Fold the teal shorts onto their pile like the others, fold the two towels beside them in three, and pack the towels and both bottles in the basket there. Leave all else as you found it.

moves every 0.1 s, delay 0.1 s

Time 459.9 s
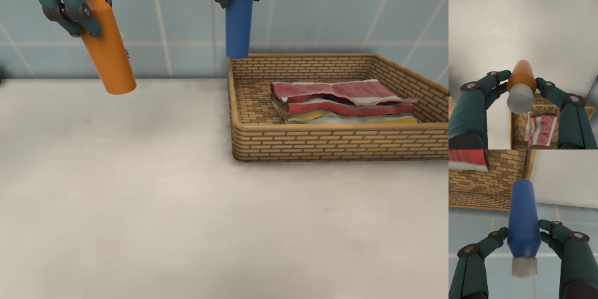C542 R505505363487577563402500479047t500468645i512532646m488533647e576470288 L458509320500600500496500600037t500527645i512473646m488471646e399462277 E500542

B500486500
B500488500
B500490500
B500491500
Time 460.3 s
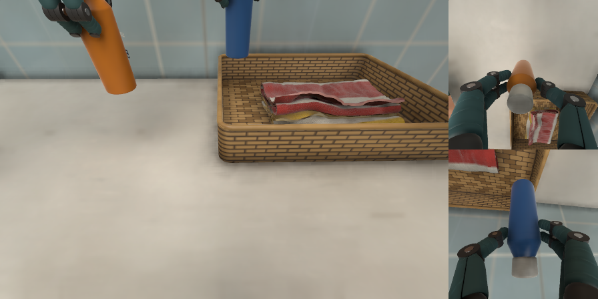C542 R505505363487577563402500479047t500468645i512532646m488533647e576470288 L458509320500600500496500600037t500527645i512473646m488471646e399462277 E500542

B500493500
B500495500
hold
hold
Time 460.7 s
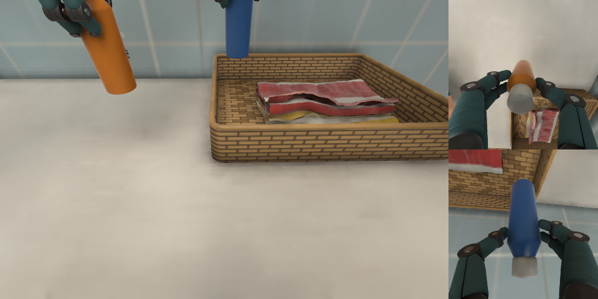C542 R505505363487577563402500479047t500468645i512532646m488533647e575470288 L458509320500600500496500600037t500527645i512473646m488471646e398462277 E500542

hold
R500503499
R500509499
R500515499
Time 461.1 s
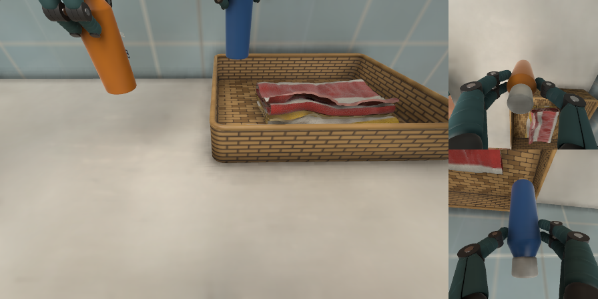C542 R505507363487577563402500479047t500468645i512532646m488533647e576471287 L458509320500600500497500600037t500527645i512473646m488471646e399462277 E500542

R500518499
R500520499
R500521499
R501521499
